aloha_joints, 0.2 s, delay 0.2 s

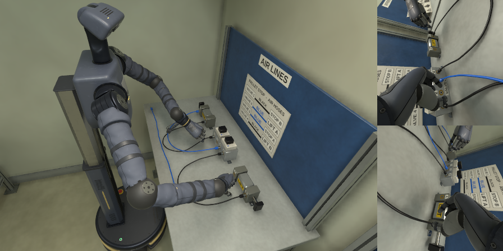R joints 29 67 -56 84 115 -27 -106, 539 -394 957, 53 -14 -84, 25 97 0, 13, tips 15 27 124, 15 66 125, 6 43 74, -10 41 66, -22 39 59. L joints 45 23 -86 101 2 -56 17, 503 -18 957, 54 22 -81, -40 92 -1, 13, tips 15 -27 125, 15 -67 125, 6 -44 74, -10 -40 66, -21 -39 59. Torso joints 886. Base. Camera 179 -910 1854, 20 74 -64, 97 -24 3
[0.793, 0.405, -1.505, 1.760, 0.043, -0.970, 0.289, 0.13, 0.015, -0.027, 0.125, 0.015, -0.067, 0.125, 0.006, -0.044, 0.074, -0.010, -0.040, 0.066, -0.021, -0.039, 0.059, 0.505, 1.173, -0.974, 1.470, 2.014, -0.468, -1.853, 0.13, 0.015, 0.027, 0.124, 0.015, 0.066, 0.125, 0.006, 0.043, 0.074, -0.010, 0.041, 0.066, -0.022, 0.039, 0.059, 0.886, 0.000, 0.000, 0.000]

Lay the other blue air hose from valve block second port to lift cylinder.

[0.670, 0.581, -1.467, 1.992, -0.106, -1.189, 0.454, 0.14, 0.015, -0.027, 0.124, 0.015, -0.067, 0.125, 0.006, -0.044, 0.074, -0.010, -0.040, 0.066, -0.021, -0.040, 0.059, 0.589, 1.269, -1.187, 1.665, 1.559, -0.227, -1.222, 0.13, 0.015, 0.027, 0.124, 0.015, 0.067, 0.125, 0.006, 0.043, 0.074, -0.010, 0.041, 0.066, -0.021, 0.040, 0.059, 0.887, 0.000, 0.000, 0.000]
